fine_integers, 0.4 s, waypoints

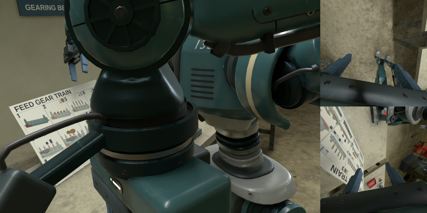R 325 -495 328, 7 63 -77, -56 67 50, 60. L 369 380 290, 0 0 -100, 19 -98 0, 110. Base. Camera 418 531 492, -36 -88 -30, -92 39 -6
32470,-49483,32843,-7646,26256,9077,5975,36933,38041,28985,-31241,-3069,2,11000,0,0,0

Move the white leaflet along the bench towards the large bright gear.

39275,-55828,35139,-7530,26224,9166,5975,36940,38045,28982,-31242,-3069,6,11000,0,2,-1
